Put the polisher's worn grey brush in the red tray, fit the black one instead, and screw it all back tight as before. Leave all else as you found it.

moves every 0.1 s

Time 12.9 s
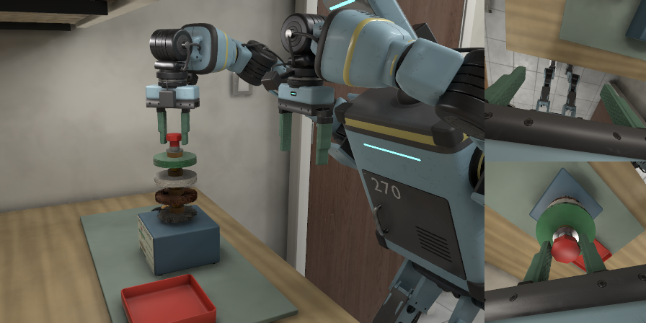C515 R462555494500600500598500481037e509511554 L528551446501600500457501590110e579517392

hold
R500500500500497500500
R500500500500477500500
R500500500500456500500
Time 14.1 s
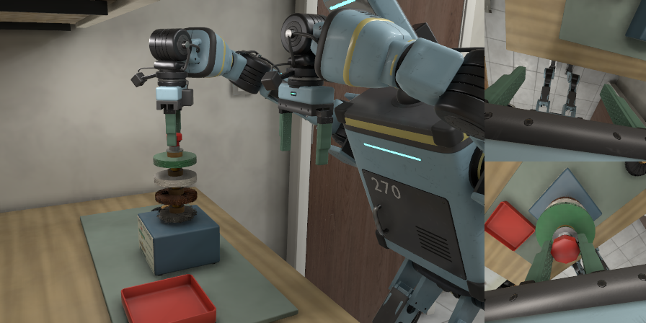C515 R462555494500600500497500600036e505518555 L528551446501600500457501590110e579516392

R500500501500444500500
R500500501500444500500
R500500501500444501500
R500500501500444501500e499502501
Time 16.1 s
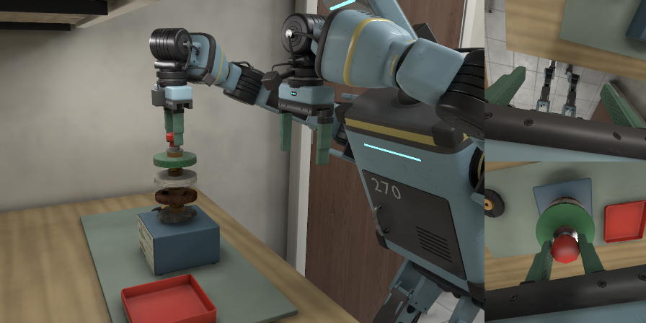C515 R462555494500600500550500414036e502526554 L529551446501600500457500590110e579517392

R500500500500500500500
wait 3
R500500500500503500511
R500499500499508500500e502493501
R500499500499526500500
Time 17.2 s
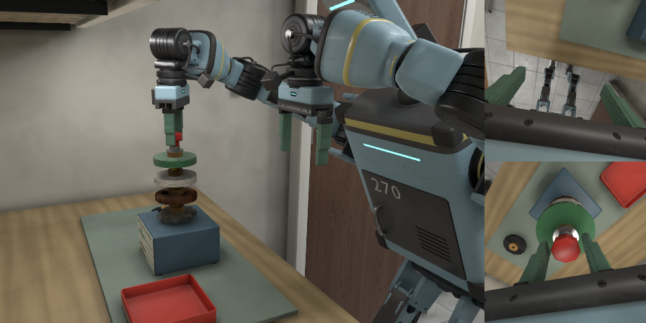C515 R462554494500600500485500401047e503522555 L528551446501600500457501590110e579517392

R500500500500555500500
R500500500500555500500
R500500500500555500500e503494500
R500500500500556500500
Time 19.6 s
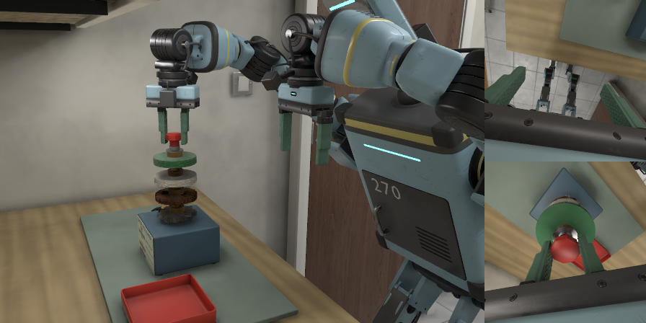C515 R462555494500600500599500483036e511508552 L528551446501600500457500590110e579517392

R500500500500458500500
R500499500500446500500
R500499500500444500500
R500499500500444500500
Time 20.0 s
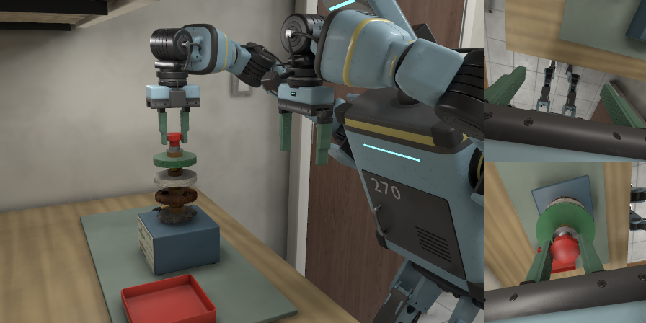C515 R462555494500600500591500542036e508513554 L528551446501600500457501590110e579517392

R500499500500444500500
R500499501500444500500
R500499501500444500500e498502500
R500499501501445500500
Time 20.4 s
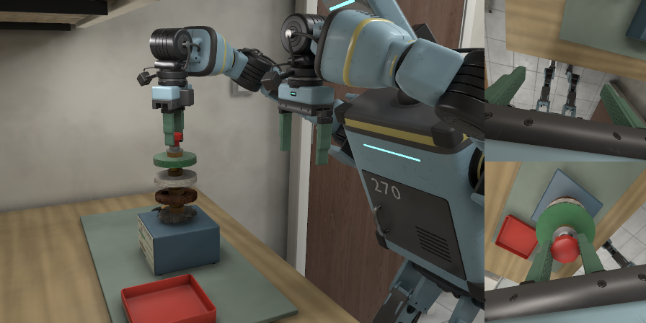C515 R462555494500600499520501598036e507515555 L528551446501600500457500590110e579517392

R500499500501446500500
R500499501501446500500e498504499
R500498501501445501500
R500498501501444501500
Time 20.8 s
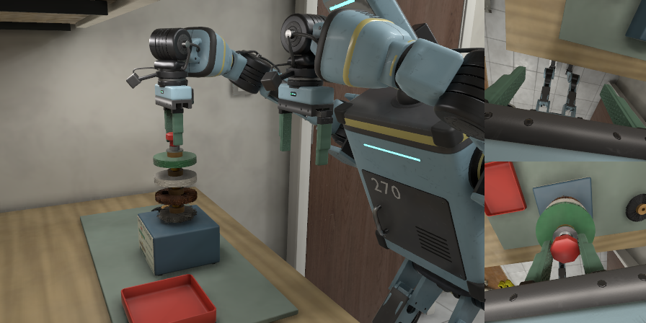C515 R462555494500600500443501582036e506517555 L528551446501600500457500590110e579517392

R500498501500443501500
R500498501500444501500
R500498501500444501500e498502499
R500498501500444501500
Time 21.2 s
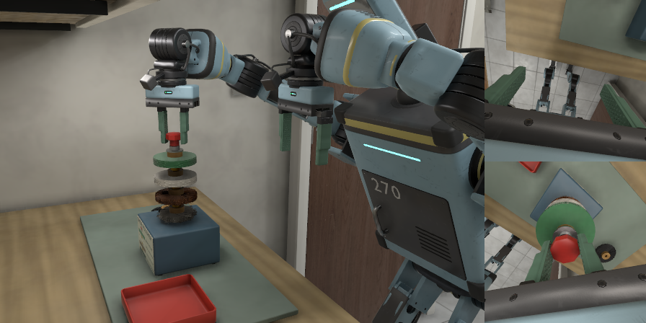C515 R462555494501600500401501512036e504520555 L528551446501600500457500590110e579517392

R500498501500444501500
R500498501500444501500
R500498501500444501500
R500498501500444501500e499502500
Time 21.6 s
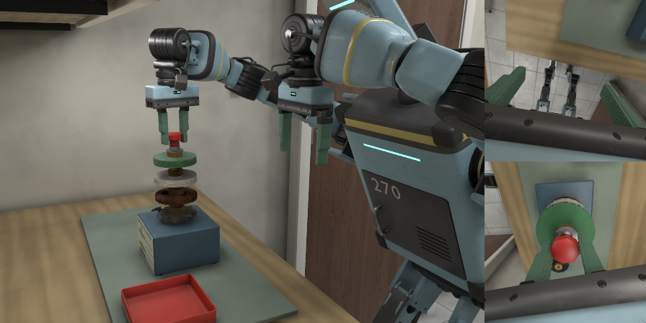C515 R462555494501600500424501435036e503522555 L528551446501600500457500590110e579517392

R500497501499444501500
R500497501499444501500
R500497501499444501500
R500497501499444500500
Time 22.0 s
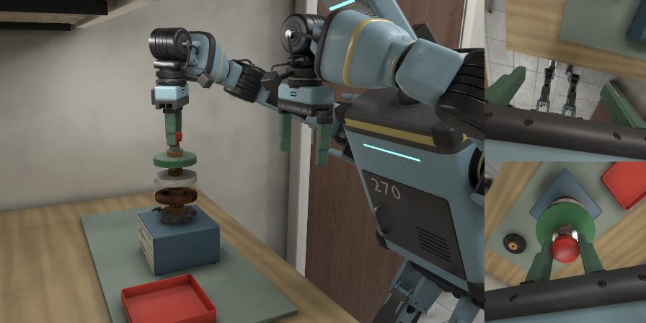C515 R462554494500600501487501401036e502524554 L528551446501600500457500590110e579517392

R500497501499445500500e500499500
R500497500499462500500
R500497500499485500500
R500497501499497500500
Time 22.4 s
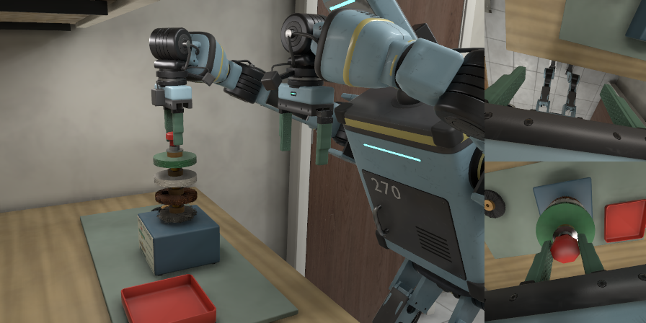C515 R462554494500600501550501413036e502524554 L528551446501600500457500590110e579517392

hold
R500500500500500500500
hold
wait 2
R500500500500501500511
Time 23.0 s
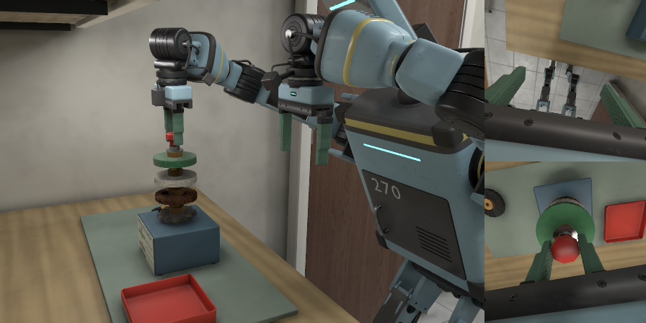C515 R462554494500600501550501414036e502524554 L528551446501600500457501590110e579517392

R500498501499503500500
R500497501499508500500
R500498500499525500500
R500500499500544500500e505489500
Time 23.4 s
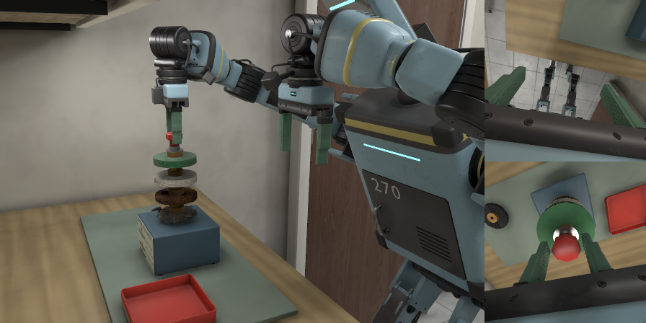C515 R462554494500600500525500403047e502524555 L528551446501600500457501590110e579517392

R500500499500554500500
R500499500500555500500
R500501500500555500500
R500501500500555500500e503493500
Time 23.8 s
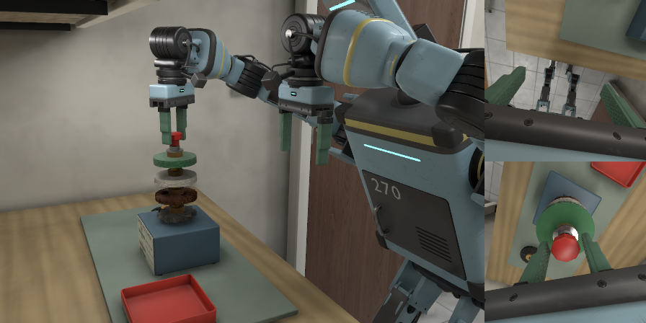C515 R462554494500600500447500415047e504521555 L528551446501600500457501590110e579517392

R500500500500556500500
R500499500499556500500
R500500500499555500500
R500500501500555500500e504493501
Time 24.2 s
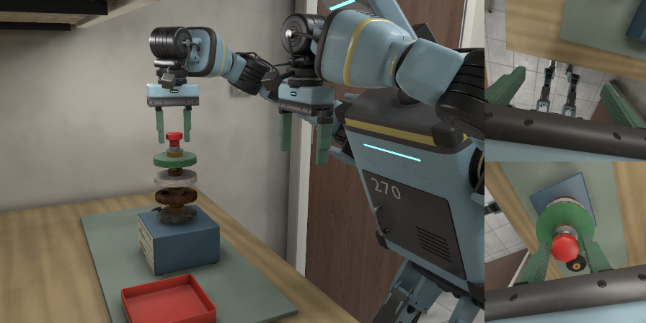C515 R462554494500600500402500482047e505518555 L528551446501600500457501590110e579517392

R500500500500555500500
R500500499500555500500
R500500500500554500500
R500500500500554500500
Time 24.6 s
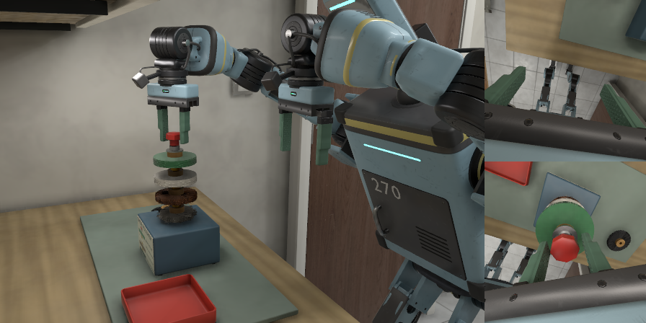C515 R462554494500600500419500559047e507516555 L528551446501600500457501590110e579517392

R500500500500554500500
R500500500500554500500
R500500500500555500500
R500501500500555500500
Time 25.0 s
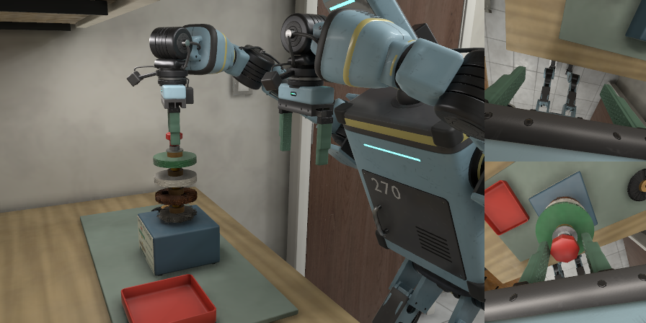C515 R462554494500600500477500597047e508514554 L528551446501600500457501590110e579517392

R500501500499555500500e505491499
R500500500499555500500
R500499500500556500500
R500500500500555500500
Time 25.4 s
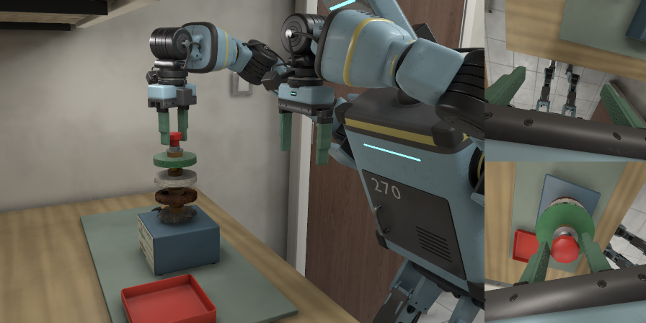C515 R462554494500600500565500576047e510510553 L528551446501600500457501590110e579517392

R500500500500555500500
R500500500500555500500e507491496
R500500500500556500500
R500500499499553500478
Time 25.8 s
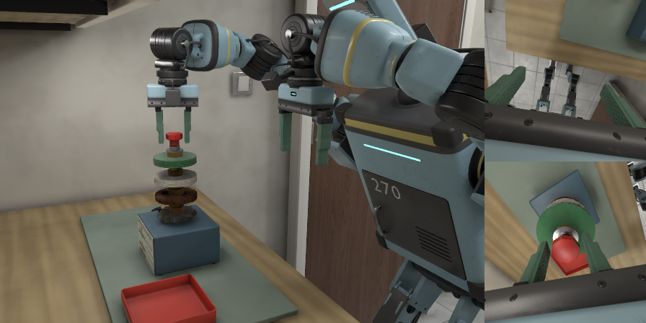C515 R462555494500600500600500505047e512507552 L528551446501600500457501590110e579517392

R500500500499536500500
hold
R500501500501485500500e491512505
R500500501501459500500
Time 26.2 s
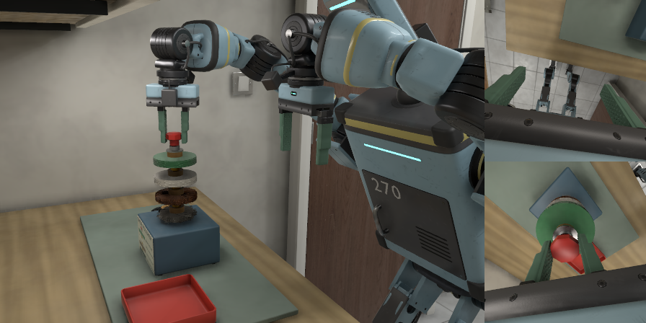C515 R462554494500600500600500501036e512508552 L528551446501600500457500590110e579517392

R500500501500446500500
R500500501500443500500
R500500501501443500500
R500500501501444500500
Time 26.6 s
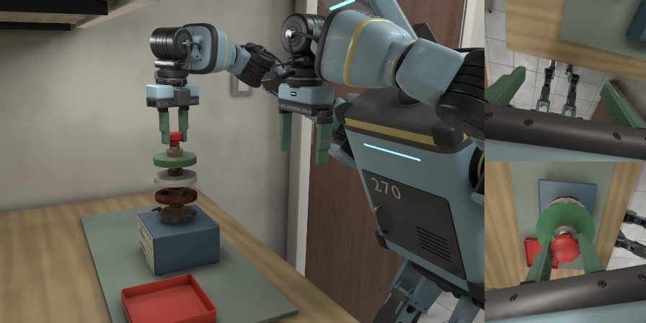C515 R462554494500600500566501575036e508512554 L528551446501600500457501590110e579517392

R500500501501444500500
R500500501501444500500
R500500501501445500500e499503500
R500499501501446500500
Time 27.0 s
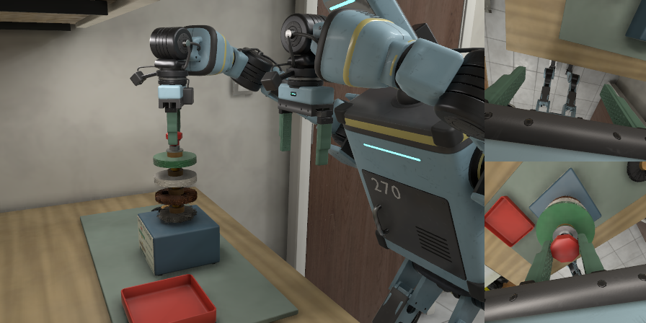C515 R462554494500600499490501600036e507515555 L528551446501600500457501590110e579517392

R500499501501445500500
R499499501501445501500
R500499501501444501500e498503499
R500499500501444501500
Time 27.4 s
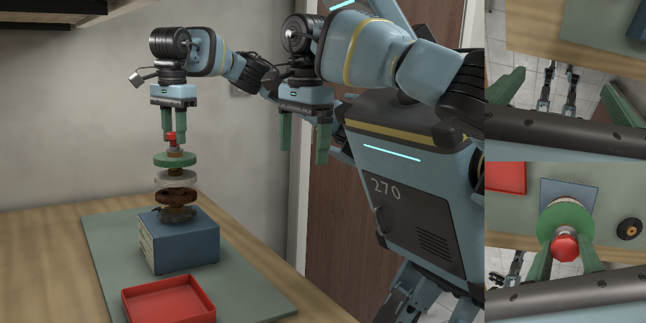C515 R462554494501600499427501568036e505518555 L528551446501600500457500590110e579517392

R500499500500444501500
R500499500500444501500
R500499500500444501500
R500499500500444501500e499502501
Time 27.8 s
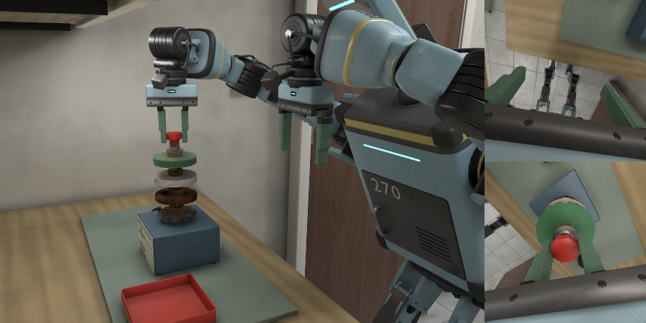C515 R462554494501600500402501482036e504520555 L528551446501600500457501590110e579517392

R500499500500444501500
R500498500500444501500
R500498500499443501500
R500498500499443501500
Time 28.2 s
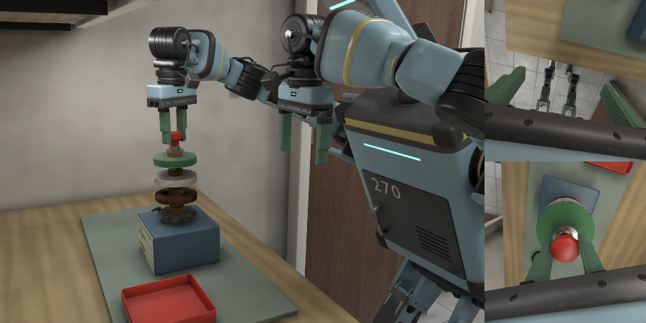C515 R462554494500600501448501415036e503522554 L528552446501600500457501590110e579517392

R500498500499444501500
R500498500499444500500e500502501
R500498500499444500500
R500498500499445500500
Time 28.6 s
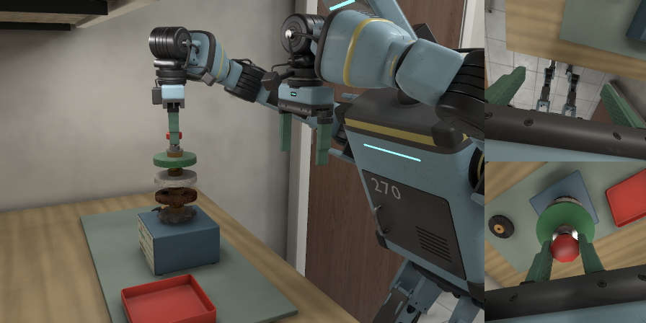C515 R462554494500600501528501404036e503524554 L528551446501600500457500590110e579517392

R501498501499463500500
R501498501499485500500
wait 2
R501500501500500500500
hold
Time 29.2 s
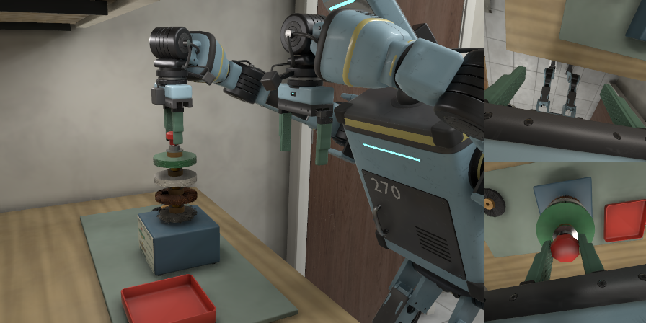C515 R462554494499600501550501413036e502525554 L528551446501600500457500590110e579517392

hold
hold
R500500501500500500500
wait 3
R501499501500503500511
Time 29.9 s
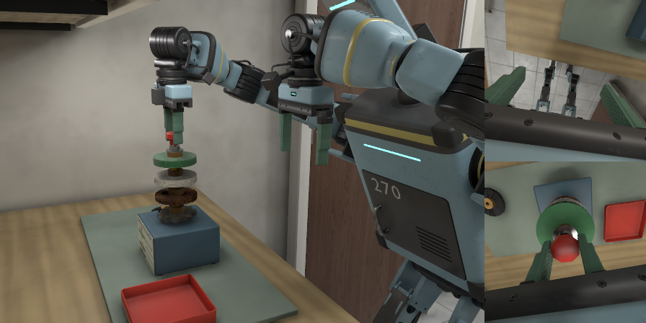C515 R462554494500600501550501414036e502525554 L528551446501600500457500590110e579517392

R501498501499508500500
R500498500499526500500e504491502
R500500500500545499500
R500500499500554499500
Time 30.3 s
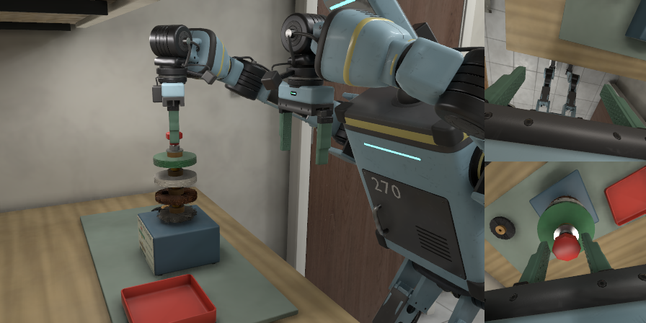C515 R462553494500600500516500401047e503522555 L528551446501600500457501590110e579516392

R500502499500555500500e503494500
R500501500500555500500 L500500500
R500500501500555500500
R500500501500556500500
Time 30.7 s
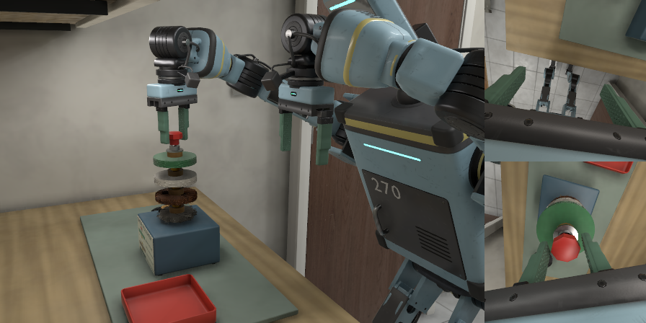C515 R462554494500600500430500428047e504520554 L529551446501600500457501590110e579517392

R500500500500556500500
R500500500500555500500e504492500
R500500500500555500500
R500500500500555501500
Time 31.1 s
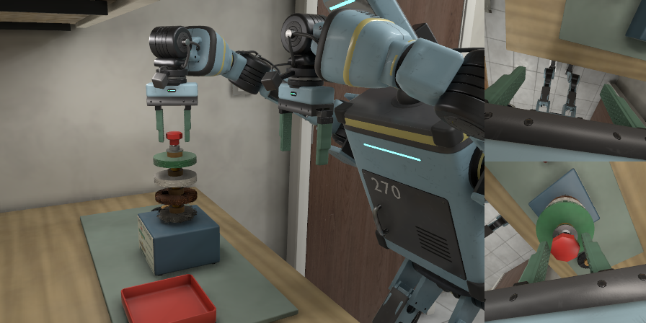C515 R462554494500600500400500502047e506517554 L529551446501600500457501590110e579517392

R500500500500555500500
R500500500499556500500
R500500500500555500500
R500500500500554500500
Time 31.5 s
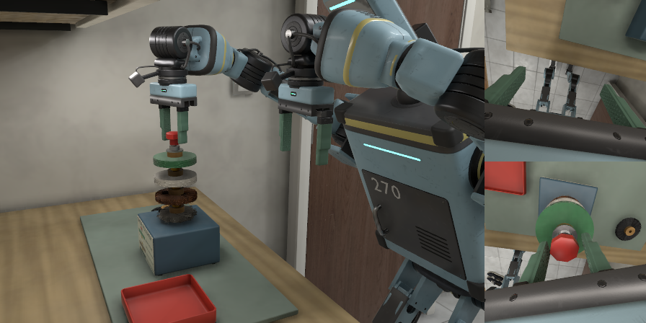C515 R462554494500600500434500575047e506516555 L528551446501600500457501590110e579517392

R500500499500553500500
R500500499500554500500
R500500500500555500500
R500500500500555500500e506491499
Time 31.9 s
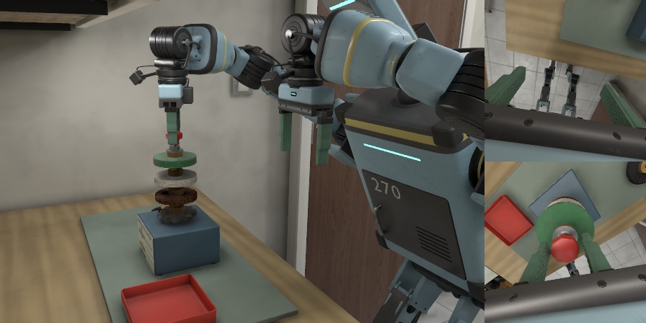C515 R462554494500600500508500600047e508514554 L528551446501600500457501590110e579517392

R500501500500555500500
R500500500500555500500
R500500500500556500500
R500500500500556500500
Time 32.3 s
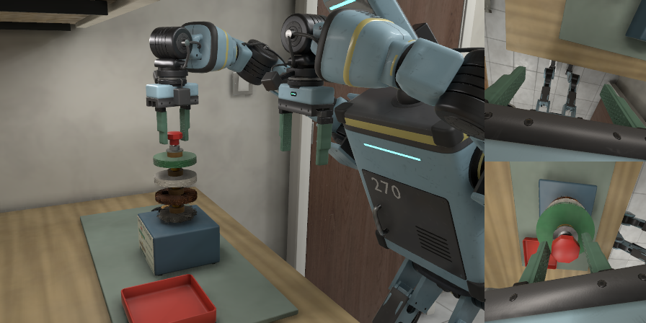C515 R462554494500600500579500561047e510510553 L528551446501600500457501590110e579517392

R500500500499555500500e507490497
R500500500499555500500
R500500500500553500478
R500500500500536500500
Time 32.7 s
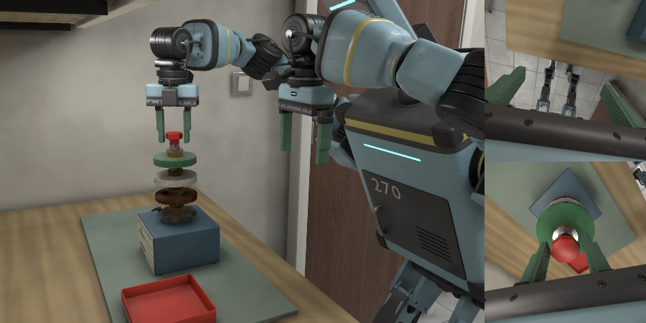C515 R462554494500600500600500495046e512507552 L529551446501600500457501590110e579517392

R500500500
R500500500500484500500
R500500500500459500500
R500500500500446500500
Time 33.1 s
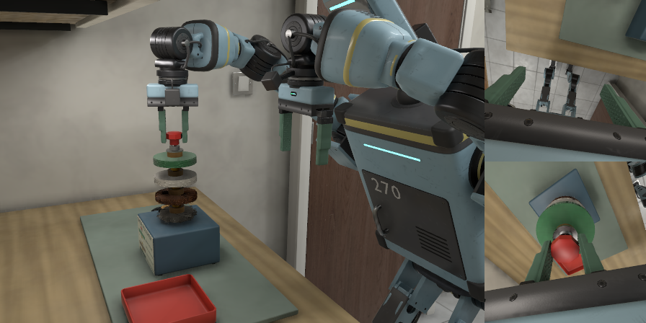C515 R462554494500600500598500522036e512508552 L528551446501600500457501590110e579517392

R500499500500444500500
R500499500500444500500
R500499500501444500500
R500499501501444500500
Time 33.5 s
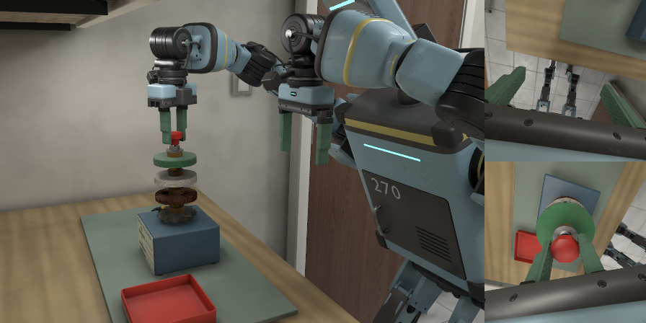C515 R462554494500600500549500587036e509512554 L528551446501600500457501590110e579517392

R500499501500444500500
R500499501501444500500
R500499501501444501500
R500499501500444501500e497503500
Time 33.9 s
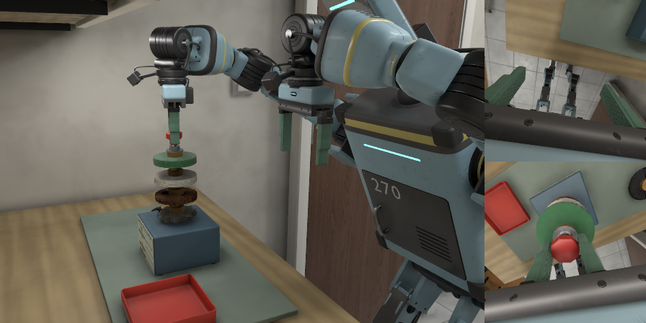C515 R462554494500600500479500598036e507515555 L528551446501600500457500590110e579517392

R500499501500444500500
R500499501501444500500
R500498501500444501500
R500498501500444501500
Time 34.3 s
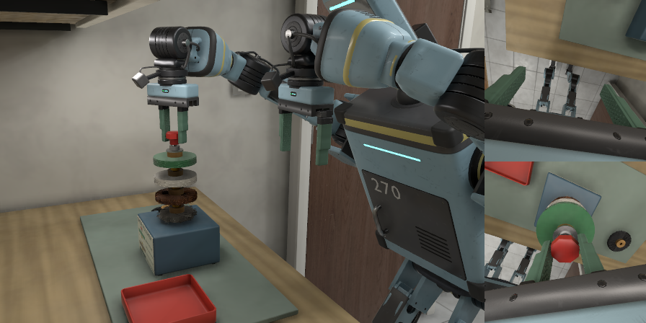C515 R462554494500600500409501541036e505518555 L528552446501600500457500590110e579517392

R500498501500444501500
R500498501500444501500e499501500
R500498501500444501500
R500498501500444501500
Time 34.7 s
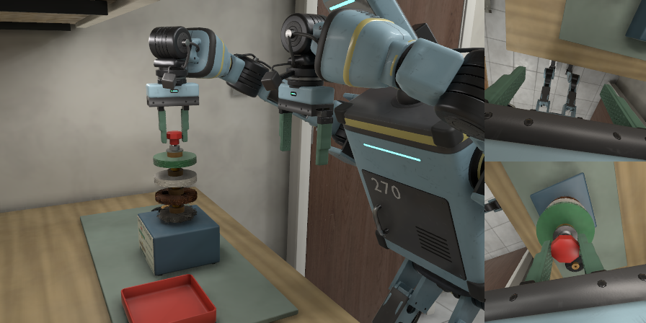C515 R462554494501600500408501460036e504520555 L528551446501600500457500590110e579517392

R500498501500444501500
R500498501500443501500
R500498501500444501500
R500498501499444501500
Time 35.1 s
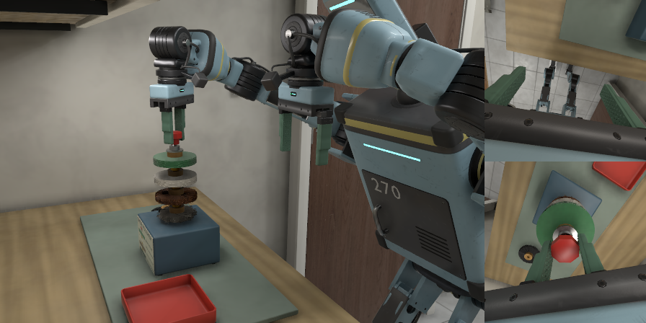C515 R462554494500600500459500409036e503522554 L528552446501600500457500590110e579517392

R500497501499444500500e500501501
R500497501499444500500
R500497501499446500500
R500497501499465500500
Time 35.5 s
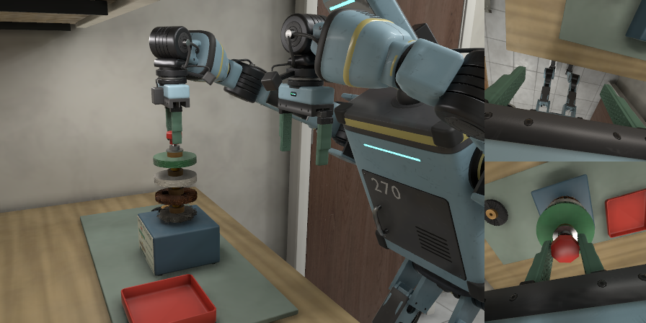C515 R462554494500600500545500411036e502524554 L528551446501600500457500590110e579517392

R500497501499486500500
hold
hold
R500500501500500500500
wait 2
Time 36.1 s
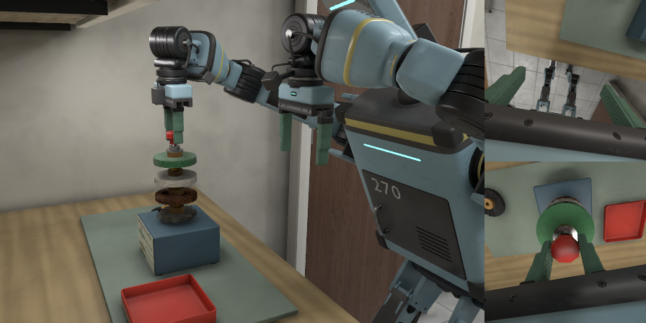C515 R462554494500600500551500414036e502524554 L529551446501600500457500590110e579517392

hold
R500500501500500500500
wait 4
R500499501500503500511
R500498501499509500500
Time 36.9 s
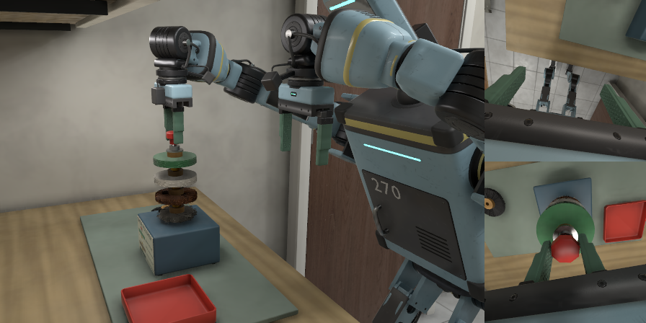C515 R462554494500600500551500414038e502524554 L529552446501600500457500590110e579517392

R500498500499527500500e504490501
R500499499500545500500
R501500499500554500500
R501501499500555500500
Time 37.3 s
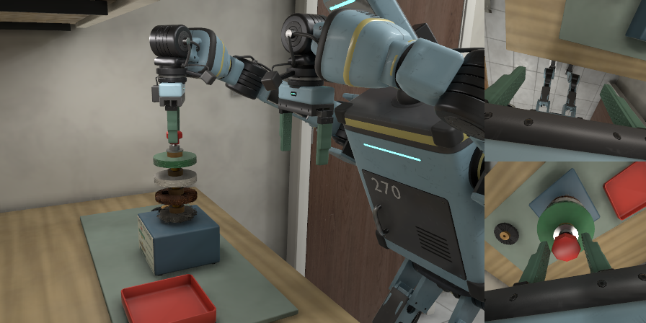C515 R462553494500600500495500400047e504521555 L529551446501600500457500590110e579517392

R500500500500556500500e503494500
R500500500500556500500
R500500500500555500500
R500500500499555500500e503492500
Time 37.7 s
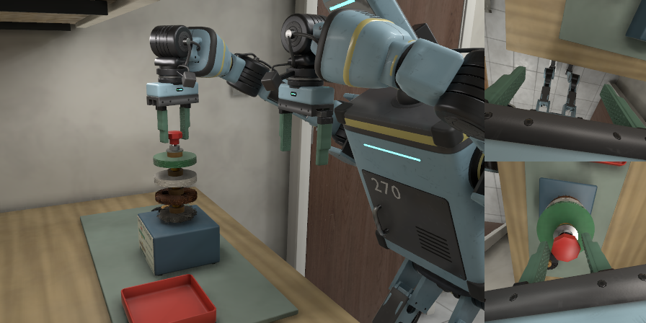C515 R462553494500600500423500436047e505519554 L529551446501600500457501590110e579517392

R499501500499555500500
R500500500500555500500
R500500500500556500500
R500500500500555500500
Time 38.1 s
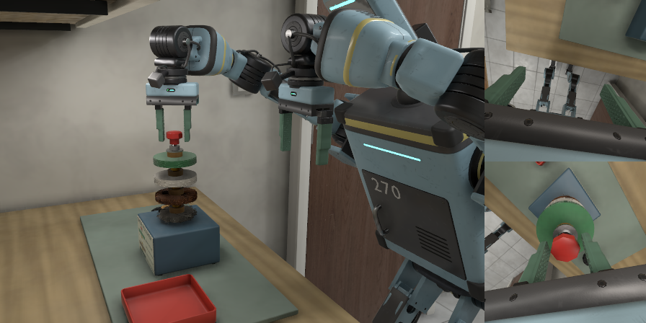C515 R462553494500600500400500502047e506517554 L529551446501600500457501590110e579517392

R500500500500554500500e504493499
R500500500500554500500
R500500500499554500500
R500500500499554500500
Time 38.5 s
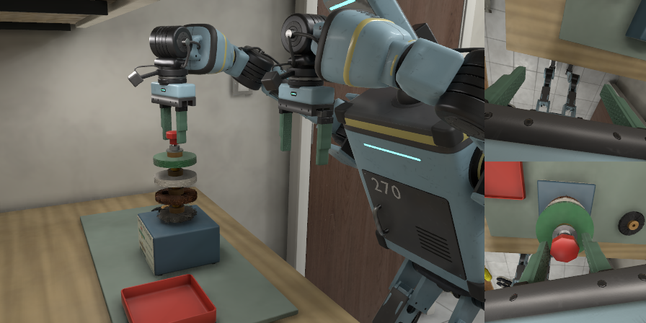C515 R462554494500600500441500581047e507514554 L529551446501600500457501590110e579517392

R500500500500555500500
R500500499500555500500
R500500500500555500500
R500500500500555500500
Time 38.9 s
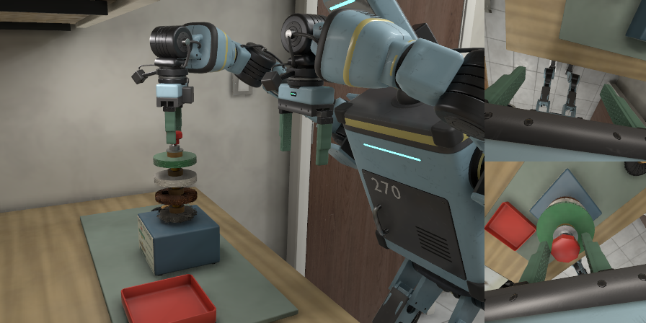C515 R462554494500600500519500598047e509512554 L529551446501600500457501590110e579517392

R500501500500555500500e506492497
R500500500499556500500
R500499500499556500500
R500500500500555499500
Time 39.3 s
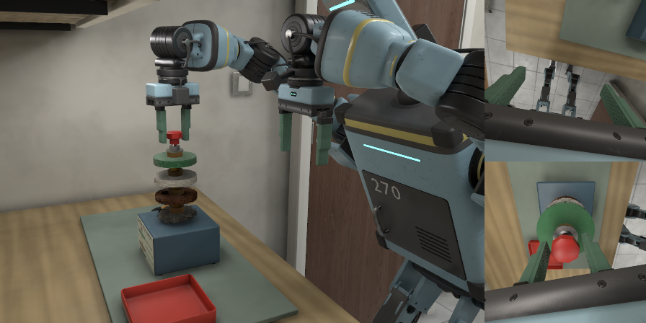C515 R462554494500600500579501561047e511509553 L529552446501600500457501590110e579517392

R500501500500555499500
R500501500500553500478e507490496
R500500500500536500500
Re499501501
